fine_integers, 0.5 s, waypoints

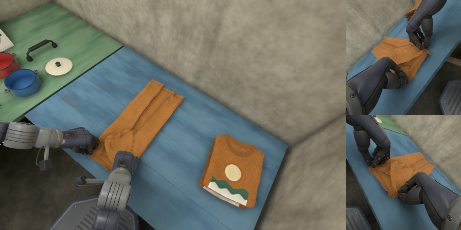R 314 -17 798, 3 12 -99, 89 45 8, 1, tips 15 38 126, 22 53 126, 4 57 125, -12 48 122, -28 49 109. L 292 120 797, 2 -13 -99, -89 45 -8, 0, tips 14 -41 125, 20 -48 125, 4 -63 125, -13 -50 122, -27 -51 109. Base. Camera 187 -232 1531, 50 21 -84, 53 -84 11
31382,-1716,79794,-16076,-26418,-1860,115,1536,3841,12566,2183,5257,12635,373,5656,12523,-1231,4838,12180,-2777,4934,10916,29247,12002,79680,16058,-26327,1868,0,1378,-4135,12491,2045,-4813,12491,425,-6312,12484,-1260,-5003,12164,-2736,-5120,10916,0,0,0

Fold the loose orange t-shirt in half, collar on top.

31625,-1563,79476,-16055,-26372,-1766,0,1937,7741,10466,1883,2957,11535,473,4556,12022,-1200,4688,12118,-2783,4851,10918,29598,11988,79456,16074,-26306,1788,0,1887,-7712,10585,1845,-2913,11491,425,-5312,12084,-1261,-4925,12167,-2725,-5128,10917,24,8,0
